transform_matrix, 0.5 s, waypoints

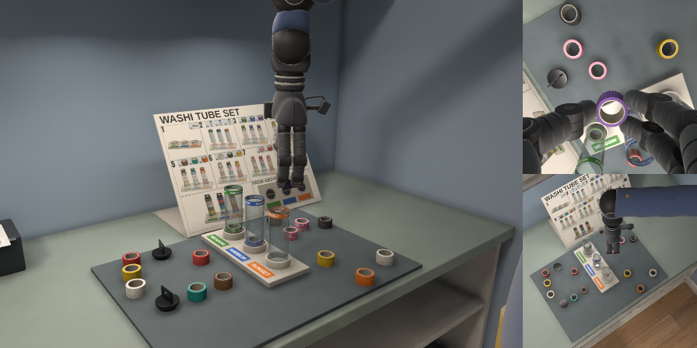R 845 -165 166, 2 0 -100, -94 35 -2, 24, tips 0 -24 176, 15 23 178, -15 21 178. Base. Camera 80 304 442, 84 -45 -29, -47 -88 1
matrix: -0.348 -0.937 0.019 0.845 -0.937 0.349 0.002 -0.165 -0.009 -0.017 -1.000 0.166; gripper: 0.024; thumb: 0.000 -0.024 0.176; index: 0.015 0.023 0.178; middle: -0.015 0.021 0.178
base: 0.000 0.000 0.000

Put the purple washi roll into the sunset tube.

matrix: -0.469 -0.883 0.004 0.760 -0.883 0.469 0.006 -0.101 -0.007 -0.001 -1.000 0.169; gripper: 0.009; thumb: 0.000 -0.017 0.174; index: 0.015 0.017 0.176; middle: -0.015 0.015 0.176
